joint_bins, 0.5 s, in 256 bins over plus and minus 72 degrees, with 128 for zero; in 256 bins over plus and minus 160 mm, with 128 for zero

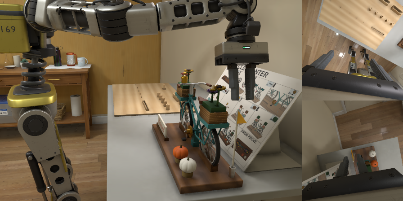R joints 76 64 -59 45 55 -96 82, 438 -663 250, -8 -29 -95, -96 27 0, 26. L joints 122 53 -96 117 116 -98 65, 355 198 381, 0 0 -100, 0 -100 0, 110. Torso joints 486. Base. Camera 17 -1057 404, 40 86 -30, 91 -42 1

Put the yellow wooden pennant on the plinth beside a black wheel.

138 149 129 170 138 101 141 255 128 128 128 128 128 128 128 255 127 128 128 128
